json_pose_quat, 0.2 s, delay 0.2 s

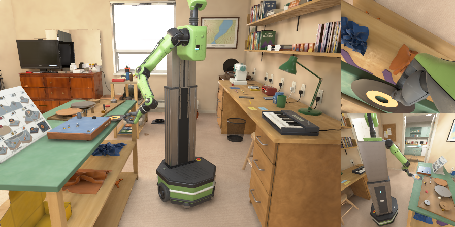R 74 -565 14, -65 -76 -3, 8 -3 -100, 0, tips 16 41 124, 17 53 125, 6 45 62, -10 43 56. Base. Camera 1560 -1059 475, -83 48 -27, 50 87 0
{"arm": {"position": [0.074, -0.565, 0.014], "rotation": [0.216, -0.274, -0.663, 0.662], "gripper": 0.000, "thumb": [0.016, 0.041, 0.124], "index": [0.017, 0.053, 0.125], "middle": [0.006, 0.045, 0.062], "ring": [-0.010, 0.043, 0.056]}, "base": [0.000, 0.000, 0.000]}

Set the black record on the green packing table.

{"arm": {"position": [0.059, -0.559, 0.006], "rotation": [0.141, -0.203, -0.726, 0.642], "thumb": [0.018, 0.051, 0.120], "index": [0.018, 0.045, 0.122], "middle": [0.006, 0.044, 0.063]}}
